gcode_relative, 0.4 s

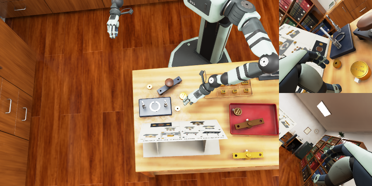R 501 -290 197, 58 47 -67, 61 29 74, 38, tips 12 14 104, 20 65 105, 5 65 105, -8 34 56. L 478 256 75, 17 -14 -98, -96 19 -19, 51, tips 13 -7 104, 20 -71 105, 5 -71 105, -9 -34 55. Base. Camera 895 516 1637, -16 -30 -94, -69 72 -11

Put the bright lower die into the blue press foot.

T1 G91 G1 X-0.2 Y-0.1 Z0.0 A0.0 B0.0 C0.0 S38.0
T2 G91 G1 X-1.8 Y-8.6 Z-2.9 A3.2 B0.3 C-11.8 S51.0
